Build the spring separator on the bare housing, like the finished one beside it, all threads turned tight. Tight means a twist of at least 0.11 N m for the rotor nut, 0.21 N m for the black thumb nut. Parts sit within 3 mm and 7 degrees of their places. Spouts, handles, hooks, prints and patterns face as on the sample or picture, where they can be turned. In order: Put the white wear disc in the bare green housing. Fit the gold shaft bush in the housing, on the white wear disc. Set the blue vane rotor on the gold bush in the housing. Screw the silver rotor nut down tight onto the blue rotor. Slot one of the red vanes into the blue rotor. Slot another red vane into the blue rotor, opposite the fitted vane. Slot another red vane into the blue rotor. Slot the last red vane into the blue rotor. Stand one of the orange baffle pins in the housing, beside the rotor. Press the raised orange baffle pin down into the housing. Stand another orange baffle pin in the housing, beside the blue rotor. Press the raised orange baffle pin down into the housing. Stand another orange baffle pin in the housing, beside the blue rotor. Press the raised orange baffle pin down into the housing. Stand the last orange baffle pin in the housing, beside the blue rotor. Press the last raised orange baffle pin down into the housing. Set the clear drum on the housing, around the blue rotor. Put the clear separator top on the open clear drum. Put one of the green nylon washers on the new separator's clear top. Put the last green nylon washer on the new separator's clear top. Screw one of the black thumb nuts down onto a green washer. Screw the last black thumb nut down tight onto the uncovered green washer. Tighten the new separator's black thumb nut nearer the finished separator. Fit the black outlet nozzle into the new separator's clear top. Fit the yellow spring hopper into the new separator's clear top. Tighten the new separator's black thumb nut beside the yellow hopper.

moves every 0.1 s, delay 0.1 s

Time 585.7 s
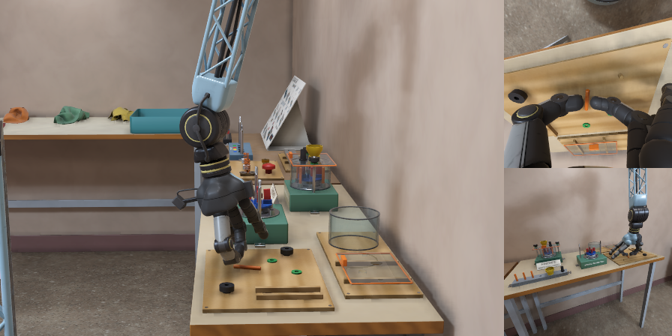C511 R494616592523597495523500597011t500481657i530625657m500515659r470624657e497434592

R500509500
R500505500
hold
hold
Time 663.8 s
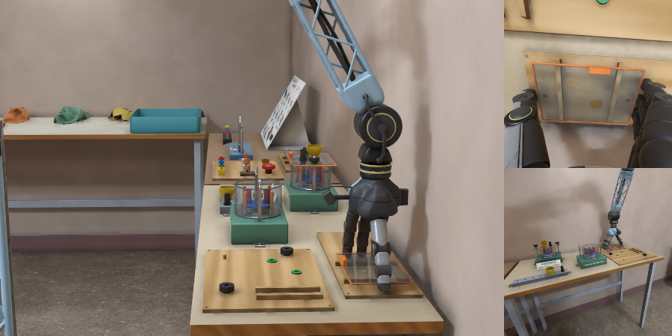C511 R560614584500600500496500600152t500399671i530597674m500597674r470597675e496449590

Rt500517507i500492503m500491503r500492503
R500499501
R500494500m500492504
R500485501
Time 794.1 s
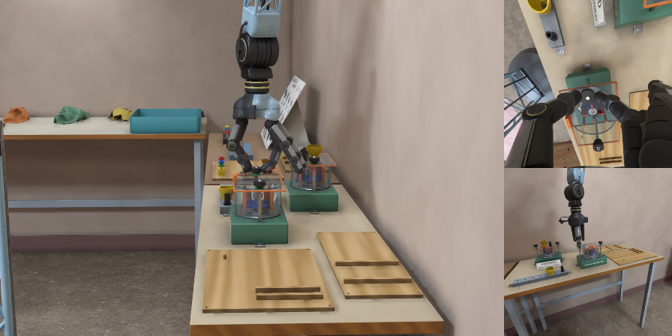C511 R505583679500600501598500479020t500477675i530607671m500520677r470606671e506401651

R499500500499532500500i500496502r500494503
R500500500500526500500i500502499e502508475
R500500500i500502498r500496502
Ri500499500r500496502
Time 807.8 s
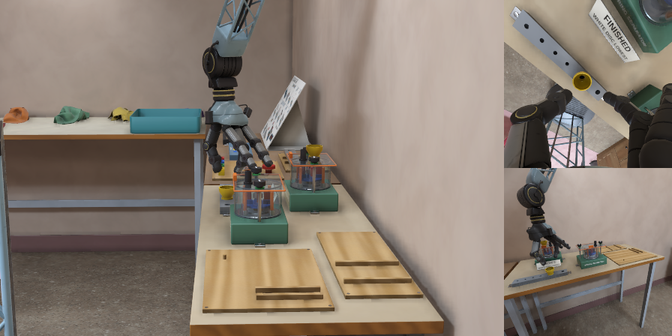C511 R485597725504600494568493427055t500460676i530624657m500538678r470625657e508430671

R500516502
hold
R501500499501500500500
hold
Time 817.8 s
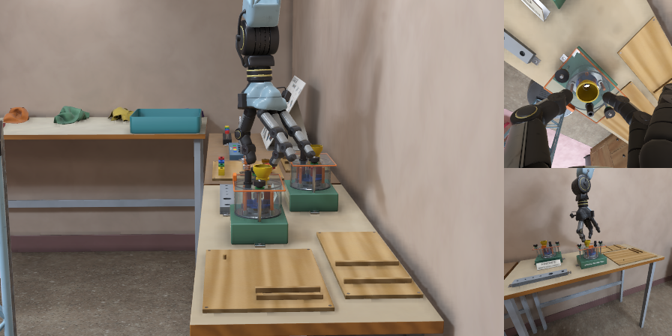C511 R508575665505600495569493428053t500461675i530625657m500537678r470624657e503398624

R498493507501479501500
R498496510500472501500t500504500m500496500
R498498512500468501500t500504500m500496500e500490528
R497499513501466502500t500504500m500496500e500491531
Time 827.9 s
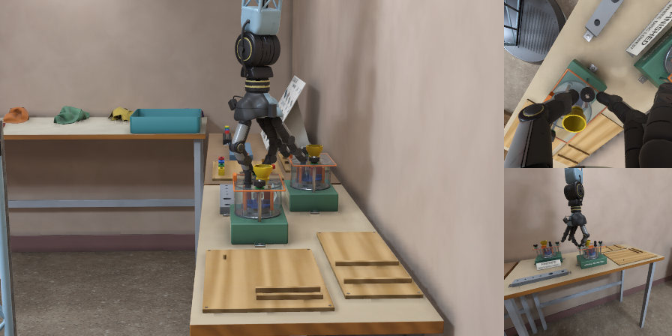C511 R505583679500600501580500560028t500473675i530621660m500524678r470619662e504398664

R500501500500501500500t500504500m500496500
R500501500500503500500t500499500m500496500
R500501500500505500500t500503499i500503497m500494498
R500501500500511500500t500512496i500500499m500481493r500502498
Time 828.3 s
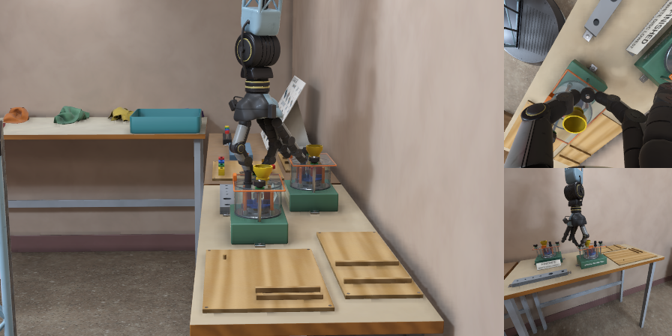C511 R505583679500600501582500558024t500474676i530621660m500521678r470619662e504399664

R500501500500517500500t500521492i500497503m500470486r500498501
R500501500500526500500t500523491i500494505m500468484r500495504
R500500500500533500500t500523490i500494505m500467484r500495504
R500500499500531500500i500493505r500497502e504506470
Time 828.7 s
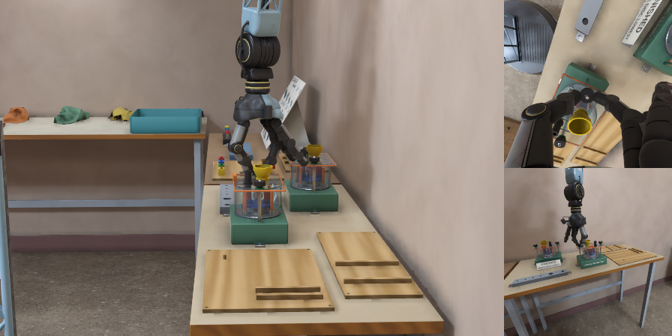C511 R505583679500600500595500532020t500476675i530616665m500519677r470612667e505400658

R500500499500523500500i500495504r500498502
R500500500500513500500i500496503r500498501
R500500500
hold
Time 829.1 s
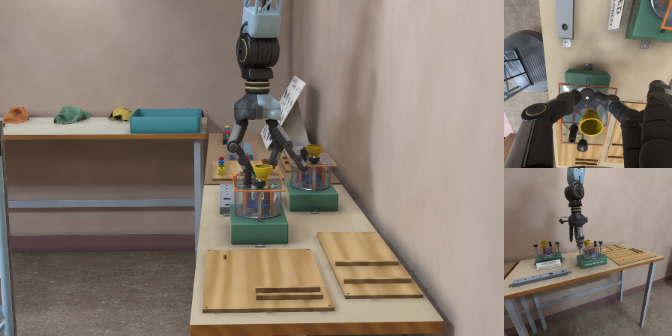C511 R505583679500600500600500505020t500476675i530609670m500520677r470608671e506401651

hold
R500500500500516500500
R500500500500528500500e502508473
R500500499500523500500
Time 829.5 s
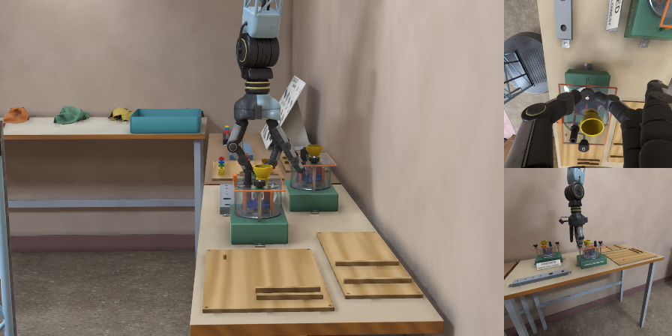C511 R505583679500600500600500492020t500476675i530608670m500520677r470604673e506402646

R500500499500510500500
hold
hold
R500500502500513500500
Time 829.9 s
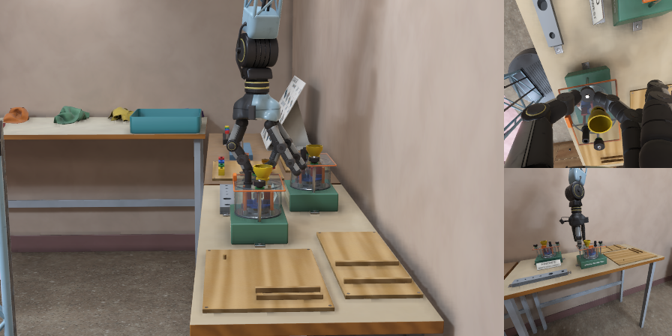C511 R505583678500600500598500478020t500476675i530608670m500519677r470604673e506403643

R500500502500523500500e501508480
R501500503500518500500
R502500503501507500500
R502500504
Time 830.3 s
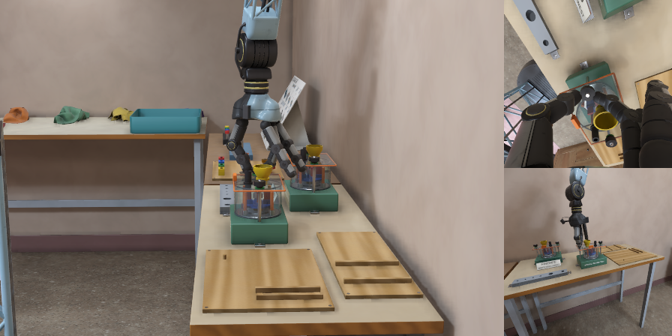C511 R505583677500600499590500457018t500476675i530608670m500518677r470604673e506405638

hold
Rt500517493m500476489r500503498
Rt500506498m500491497r500501499
Rt500499500m500500501r500501500
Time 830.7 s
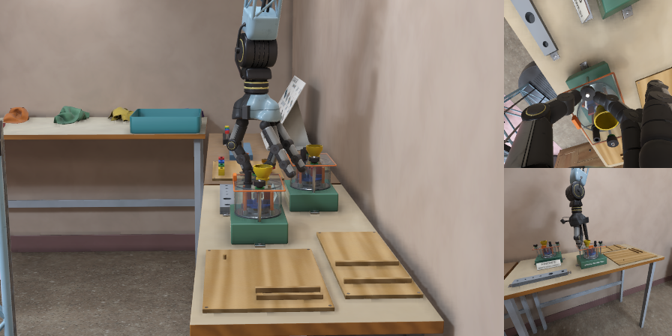C511 R505583677500600500590500457019t500476675i530608670m500519677r470603673e506405637

Rm500501500
hold
R501500502500500500500t500500499m500500499r500501500
Rt500498500i500502499m500503500r500502499
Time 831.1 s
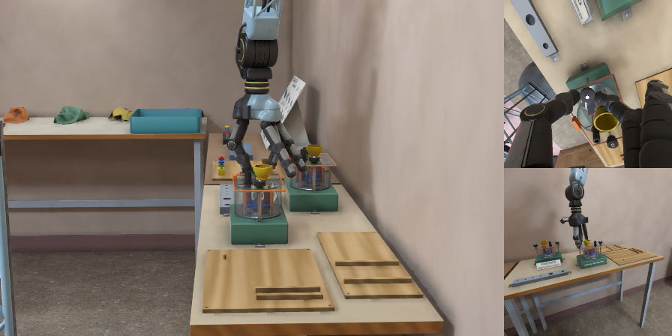C511 R505583678500600500590500457024t500474675i530608670m500521678r470604673e506405638

Rt500493500i500507495m500508500r500508495
Rt500488500i500511492m500513500r500513491
Rt500489500m500511500r500509493
Rt500494500i500509492r500512490
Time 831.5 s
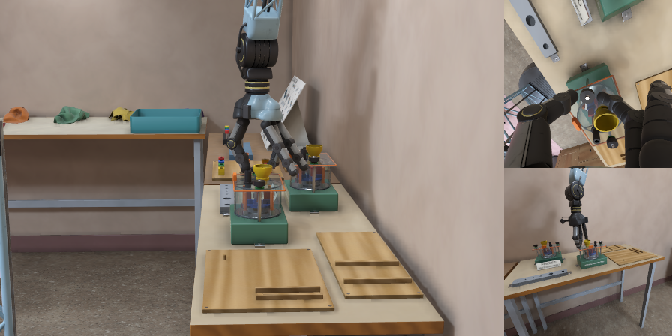C511 R505583679500600500590500457042t500466675i530615665m500531678r470612667e506405638

Ri500508493r500510492
Ri500505496
Ri500506494r500509493
R500499500
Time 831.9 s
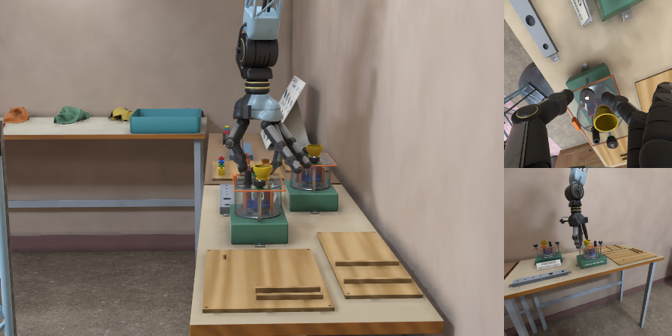C511 R505583678500600500590500457050t500462675i530621660m500535678r470621660e506405638

R500492500i500503497
R499484500
R498472499
R493463498
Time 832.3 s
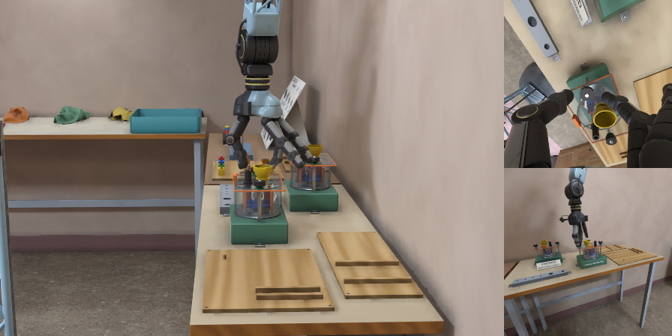C511 R505579678500600500590500457050t500462675i530625657m500535678r470623659e505399638

R478460494e487461490
R463463490e487468480
R460474488
R467486490
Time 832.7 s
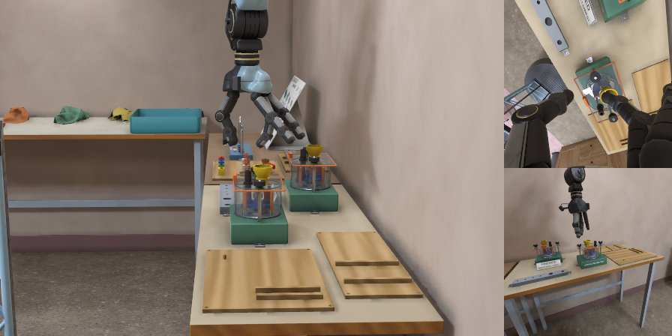C511 R495563676501600500590499457050t500462675i530625657m500535678r470623658e499385632

R481496495
hold
hold
hold
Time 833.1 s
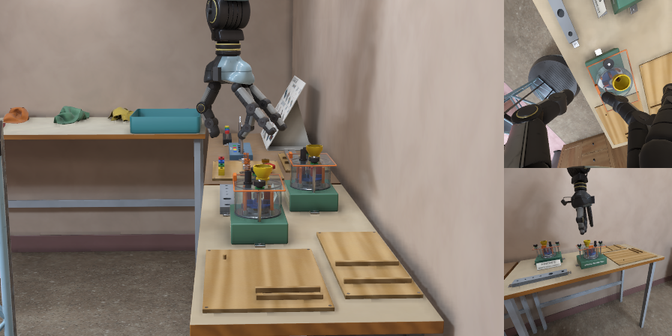C511 R488561674500600500590500457050t500462675i530625657m500535678r470623658e499385629

hold
hold
hold
hold
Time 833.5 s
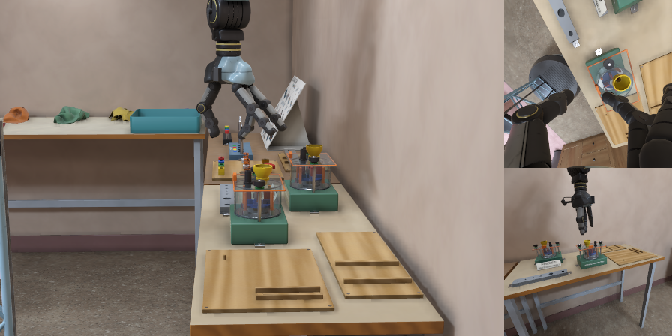C511 R488561674500600500590500457050t500462675i530625657m500535678r470623658e499385629

hold
hold
hold
hold
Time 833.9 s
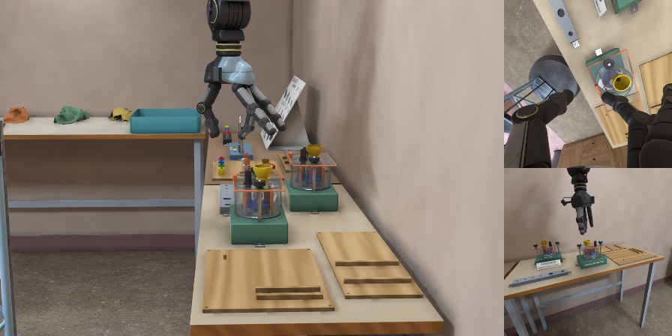C511 R488561674500600500590500457050t500462675i530625657m500535678r470623658e499385630

hold
hold
hold
hold
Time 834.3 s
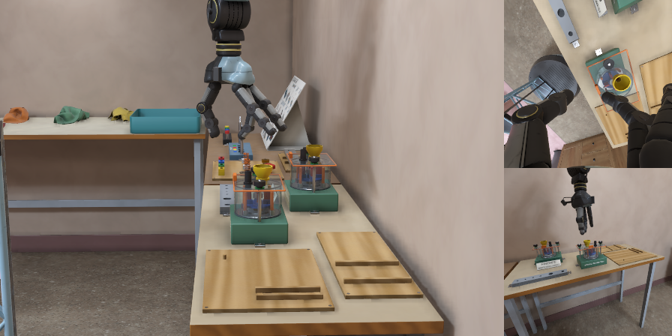C511 R488561674500600500590500457050t500462675i530625657m500535678r470623658e499385630

done
